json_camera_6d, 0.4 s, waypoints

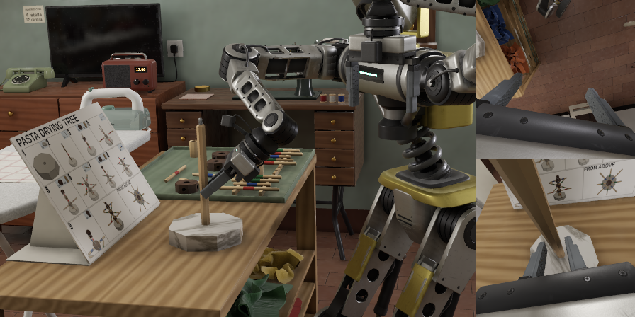R -65 67 1723, -74 64 22, 8 -24 97, 32. L 258 -101 1428, 4 97 24, 74 14 -66, 110. Base. Camera 1391, -4 -97 -24
{"right": {"position": [-0.065, 0.067, 1.723], "rotation": [-0.670, -0.731, -0.132, 0.076, -0.244, 0.967], "gripper": 0.032}, "left": {"position": [0.258, -0.101, 1.428], "rotation": [0.671, -0.206, 0.713, 0.741, 0.136, -0.658], "gripper": 0.110}, "base": [0.000, 0.000, 0.000]}

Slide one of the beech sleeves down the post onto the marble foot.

{"right": {"position": [-0.037, 0.044, 1.715], "rotation": [-0.671, -0.730, -0.130, 0.076, -0.242, 0.967], "gripper": 0.032}, "left": {"position": [0.258, -0.101, 1.428], "rotation": [0.671, -0.206, 0.713, 0.741, 0.136, -0.658], "gripper": 0.110}, "base": [0.000, 0.000, 0.000]}
